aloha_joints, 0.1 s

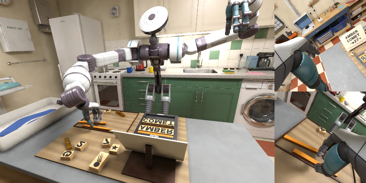R joints 111 32 -102 66 113 -109 -146, 737 -251 880, -5 -1 -100, -100 -3 5, 22, tips 22 37 153, 30 79 154, 6 79 154. L joints 42 105 18 117 101 -80 32, 534 450 1347, 0 0 -100, -100 0 0, 119, tips 21 14 152, 30 -130 154, 6 -130 154. Torso joints 449. Base. Camera 1287 231 1288, -90 -31 -32, -31 95 -5
[0.724, 1.832, 0.321, 2.051, 1.757, -1.401, 0.553, 1.00, 0.021, 0.014, 0.152, 0.030, -0.130, 0.154, 0.006, -0.130, 0.154, 1.941, 0.559, -1.775, 1.155, 1.977, -1.908, -2.553, 0.18, 0.022, 0.037, 0.153, 0.030, 0.079, 0.154, 0.006, 0.079, 0.154, 0.449, 0.000, 0.000, 0.000]

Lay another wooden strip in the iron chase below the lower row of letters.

[0.723, 1.834, 0.321, 2.051, 1.757, -1.400, 0.554, 1.00, 0.021, 0.014, 0.152, 0.030, -0.130, 0.154, 0.006, -0.130, 0.154, 1.918, 0.551, -1.775, 1.138, 1.961, -1.898, -2.562, 0.18, 0.022, 0.037, 0.153, 0.030, 0.079, 0.154, 0.006, 0.078, 0.154, 0.449, 0.000, 0.000, 0.000]
